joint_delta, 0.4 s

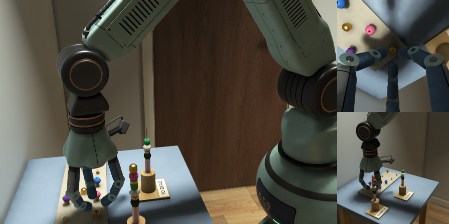R joints -2 20 103 -1 46 -94, 465 11 52, 1 -1 -100, -11 99 -1, 22, tips 0 -19 146, 16 9 147, -16 9 147. Torso joints 165. Camera 515 535 434, -33 -87 -38, -93 36 0

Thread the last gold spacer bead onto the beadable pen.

R500521509499470501499t500502500i498499500m502499500
